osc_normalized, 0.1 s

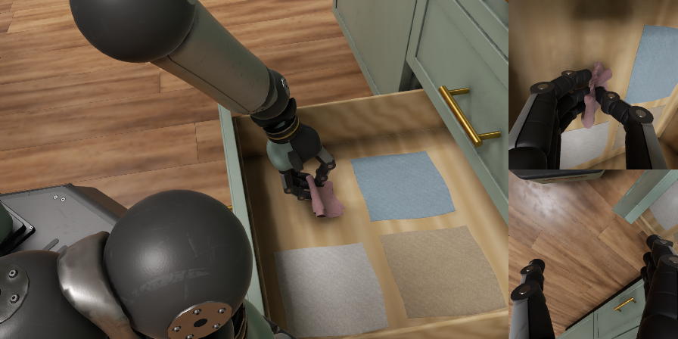R 402 79 413, 0 0 -100, 0 100 0, 126, tips 0 -75 145, 23 74 147, 0 74 147, -23 74 147. L 226 511 176, 26 23 -94, 69 63 35, 0, tips 0 9 144, 23 -11 147, 0 -9 145, -23 -11 147. Camera 526 5 863, -44 51 -74, 80 60 -7

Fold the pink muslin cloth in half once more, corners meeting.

[0.000, 0.000, 0.000, 0.000, 0.000, 0.000, -1.00, 0.000, 0.000, 0.000, 0.000, 0.000, 0.000, 0.000, 0.000, 0.000, 0.000, 0.000, 0.000, -0.027, -0.030, -0.025, -0.006, 0.016, 0.000, 1.00, 0.000, 0.000, 0.000, 0.000, 0.000, 0.000, 0.000, 0.000, 0.000, 0.000, 0.000, 0.000]
